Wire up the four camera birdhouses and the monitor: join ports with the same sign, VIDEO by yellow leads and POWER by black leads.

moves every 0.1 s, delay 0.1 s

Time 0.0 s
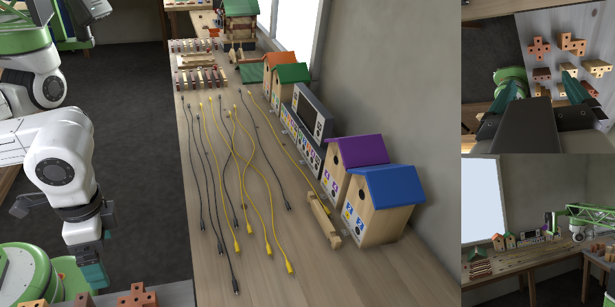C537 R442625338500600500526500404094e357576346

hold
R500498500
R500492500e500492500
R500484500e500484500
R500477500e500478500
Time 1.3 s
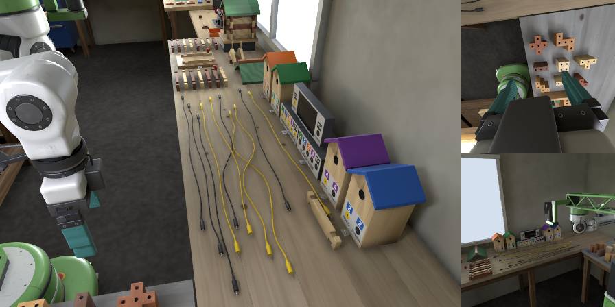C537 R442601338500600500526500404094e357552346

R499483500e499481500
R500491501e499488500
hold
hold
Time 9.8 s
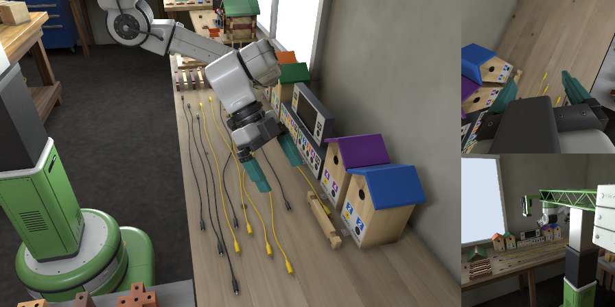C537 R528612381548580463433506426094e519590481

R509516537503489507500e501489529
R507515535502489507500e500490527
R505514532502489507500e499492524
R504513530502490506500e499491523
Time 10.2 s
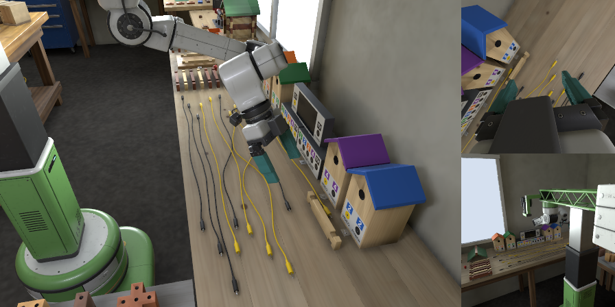C537 R531619396544586473446502416094e519586493

R503511526502492505500e498492519
R502509523502493504500e498494517
R500507519501493504500e498496513
R500506516501494503500e498497510
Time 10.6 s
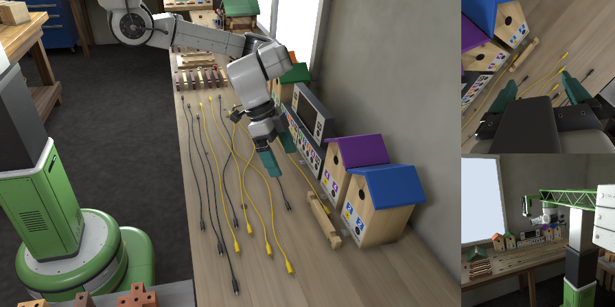C537 R532624407541589480456500410094e518584501

R500504511501496502500e499497508
R500502507501498502500e499498505
R500501504e499500502
Re500499501
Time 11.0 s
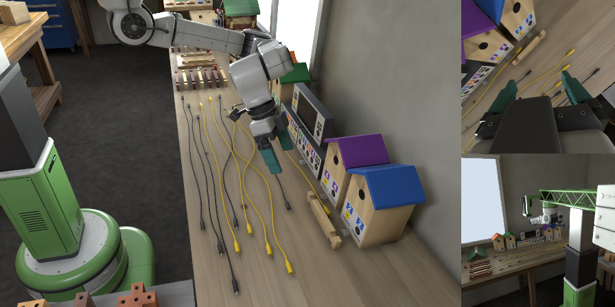C537 R532625411539591483461500408094e517583503

R500500500
hold
hold
R498503518500497500497
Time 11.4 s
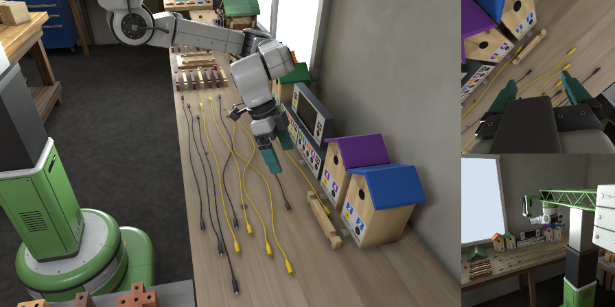C537 R532626412539591483461500408094e517583503

R496506537500494500492
R496508551500490500500e480506544
R496508555500486500487e476506545
R495509558500483500500e472507545
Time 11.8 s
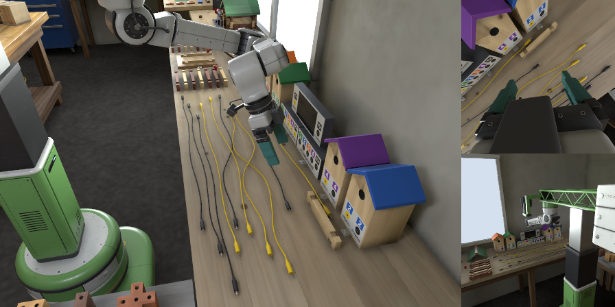C537 R531628427540591488471500404093e510585519

R494509559500482500488e469507544
R495509559500483500500e465505544
R495508559500483500495e462504541
R495508558501483500500e460504539
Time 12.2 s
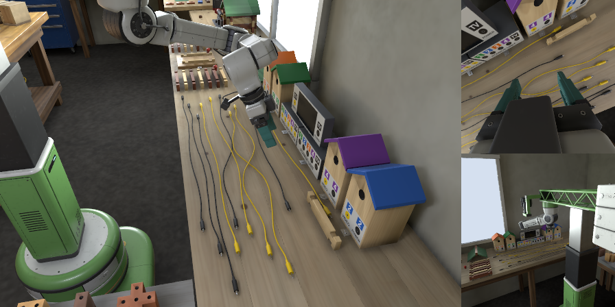C537 R529632452542591497495499400073e495588538

R494509558501483500496e457503536
R494509559500483500500e453502534
R494509559500482500495e453500531
R495509558500482501500e453499527
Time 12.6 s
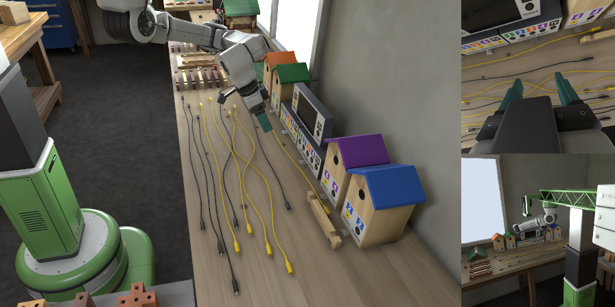C537 R527636477542590508520499402064e475589553

R494509558500483501496e452498523
R494508559501483500500e452498520
R494509558501483500495e454498516
R494509558500483500500e456497512
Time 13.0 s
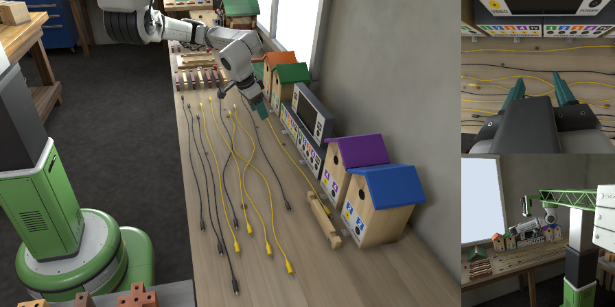C537 R524640502538591518544500410055e455588561

R494509559500483500496e458498509
R493508558500483500500e461498507
R493508558500483500495e465499504
R493509558500482500500e470499502
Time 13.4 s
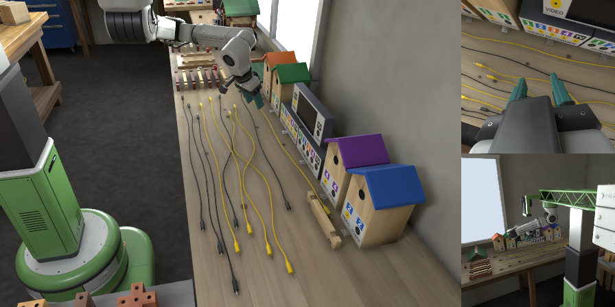C537 R522644526532591527565499424046e438588565

R494509558501482500496e475500501
R494509557501483500500e479500500
R493508557500483500495e482502499
R493508557500483500500e486501499
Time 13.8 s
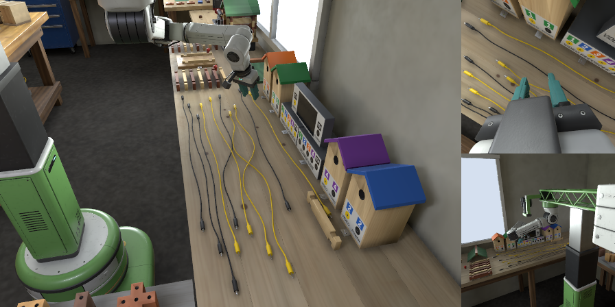C537 R519648551524591535582500443037e428588565

R493509557500483500496e490502499
R493508557500483500500e493500500
R493508557500483500495e498501500
R493508558501483500500e503501500
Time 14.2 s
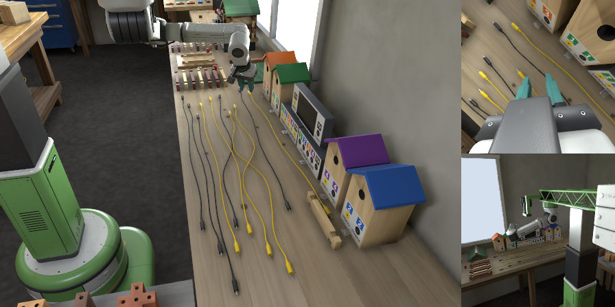C537 R516651575514591539594500466028e426588564

R493509557501483500495e506501500
R493509556501483500500e510501500
R493510556500483500500e515501500
R494514555500483500500e519503499
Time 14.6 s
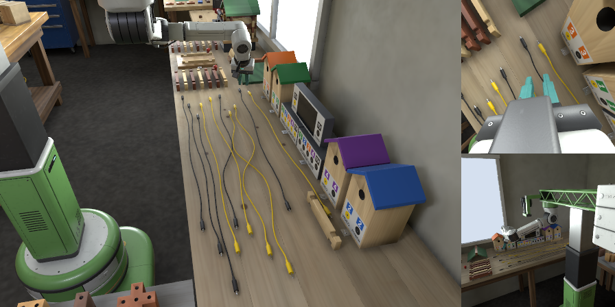C537 R513655599504591542599500490022e430589564

R494518552501483500500e524504498
R495521544501486499500e525506497
R496522535501489499500e524505496
R498514520501494500500e516504497
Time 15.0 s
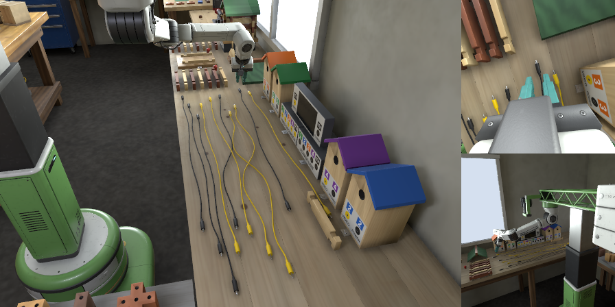C537 R510663620495591541599500513022e440591563

hold
R501500500
hold
hold
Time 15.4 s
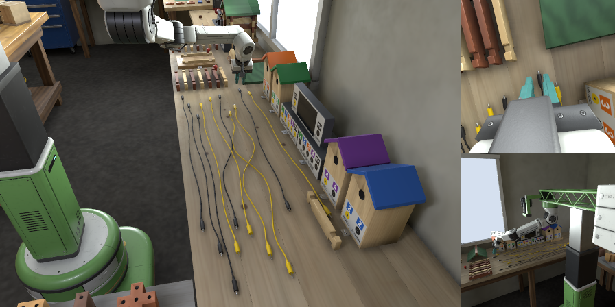C537 R510666623493591542599500516022e442591563

hold
hold
R500499499
hold
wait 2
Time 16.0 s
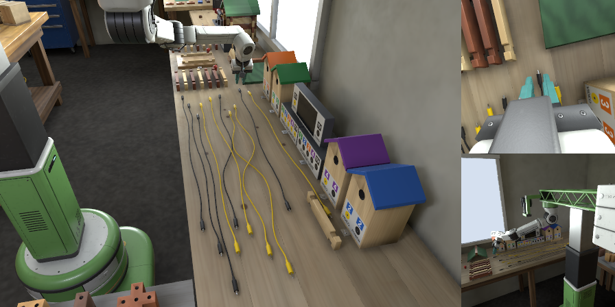C537 R510666623493591542599500516022e442591563

R501514498500500500495
R501527496
R501530496
R500521498
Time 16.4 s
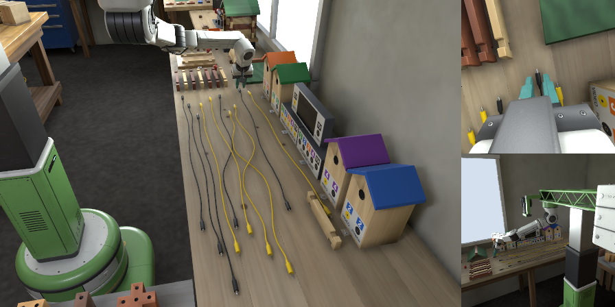C537 R510674622493591542599500516022e444595561

R499512500
hold
hold
R500500500500500500483
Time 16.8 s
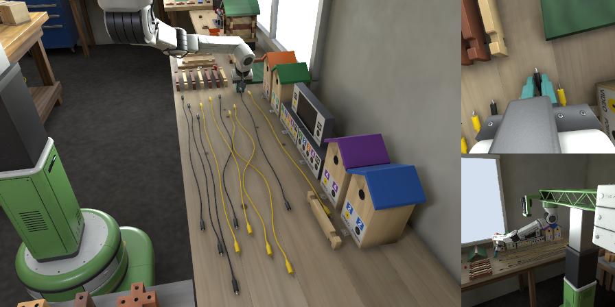C537 R510677622493591542599500516017e445597560

hold
hold
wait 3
R501483496500502500500e491491505
R502465492500505500500e482484509
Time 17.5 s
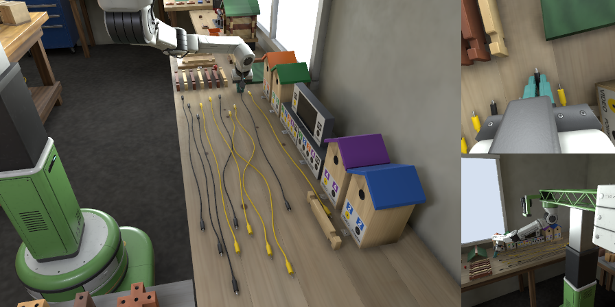C537 R510677622493591542599500516010e443596561

R503451489500509500500e477479511
R504448487499512500500e477478510
R504446486499513500500e479475510
R505446483500513500500
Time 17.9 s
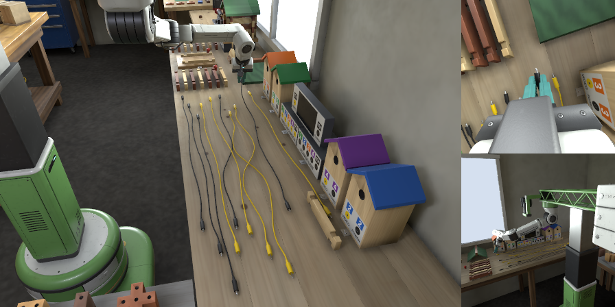C537 R512657617500591542600500502010e434586565

R507451475500513500500
R509458466500513500500
R511471457500513500500e491487503
R512482450500513500500e496491502
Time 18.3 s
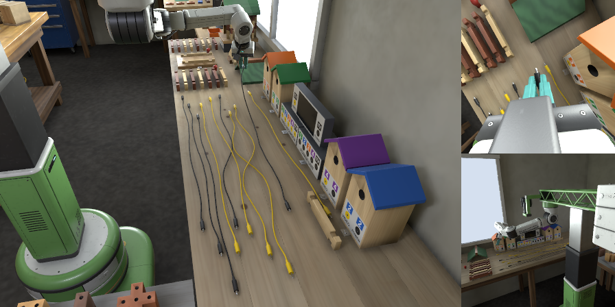C537 R515638605508590542598499483010e428579567

R513492446499513501500e500497501
R513498444499514501500e504501500
R514500444500514500500e507504499
R514500444500513500500e510505499
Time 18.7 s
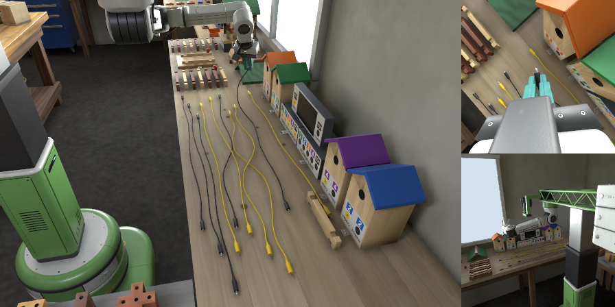C537 R520635582515591540593500463010e429579567

R513500444499513500500e514504499
R513500444499513500500e517503499
R513500444500513500500e520503499
R514500444500513500500e524503498
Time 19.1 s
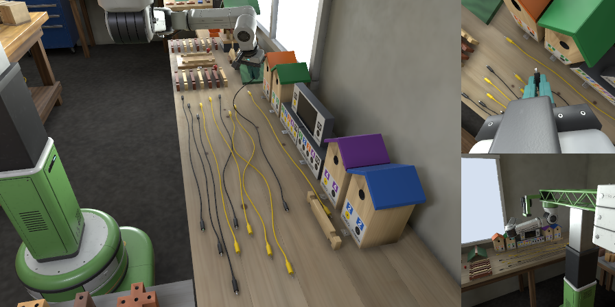C537 R526635559523591536584500446010e436580567

R514500444500513500500e528503497
R513500444500513500500e530503496
R513500444500513500500e533504494
R513499444499513500500e535504492
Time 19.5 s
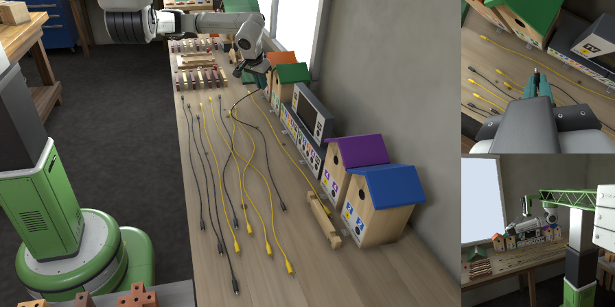C537 R531635535529590531573500431010e449582565

R513499444499513500500e537503490
R513500444500514500500
R513501444500514500500
R513505445500513500500e540506482
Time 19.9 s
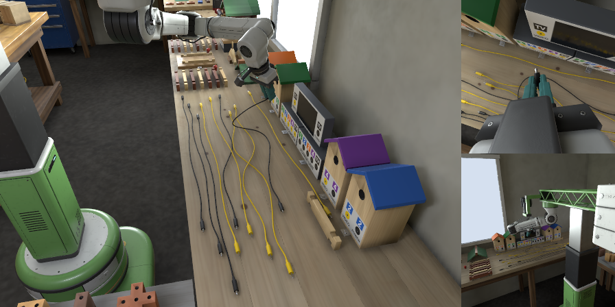C537 R537635512535591525558500418010e465584560

R514514449500513500500e537509479
R515525454500513500500e530514479
R515538465500513500500e519519482
R514546474499513499500e509521485
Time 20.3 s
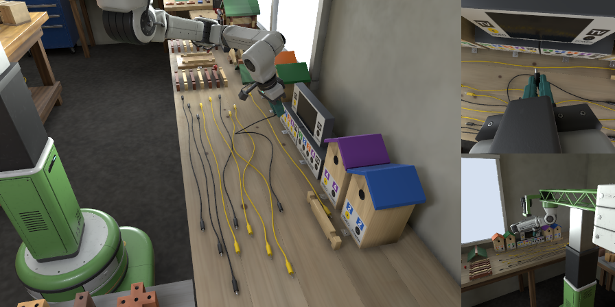C537 R543642491538591518541500409010e478589551

R513551483499514499500e501521489
R513550488500513500500e500519490
R517541494500510500500e503514490
R519528498500506500500e505508492
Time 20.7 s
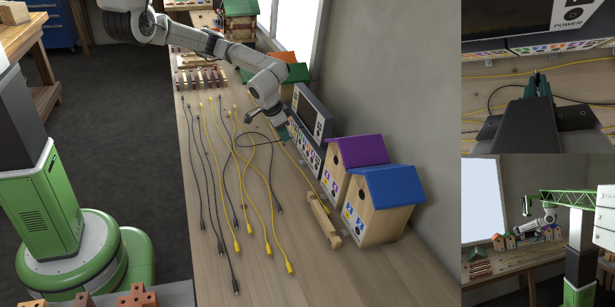C537 R549663484541591510524500403010e480597546

R513513501500503499500
R505504500
hold
hold
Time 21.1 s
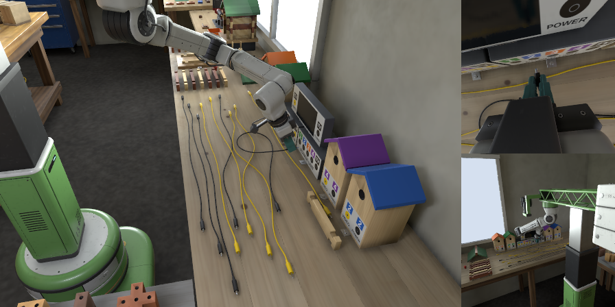C537 R554669484542590508520500402010e481598545

hold
hold
hold
hold
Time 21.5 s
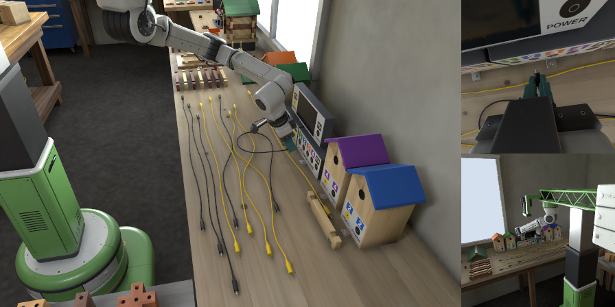C537 R554669484542590509520500402010e481598545

hold
hold
hold
hold
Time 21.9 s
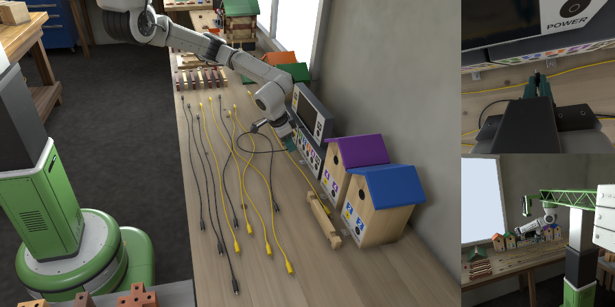C537 R554669484542590509520500402010e481598545

hold
hold
hold
hold
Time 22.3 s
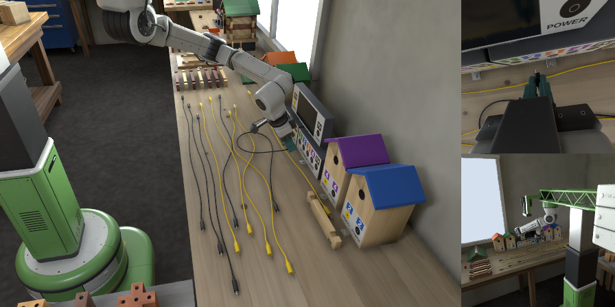C537 R554669484542590509520500402010e481598545

hold
R506500502
R512500504
R513500504
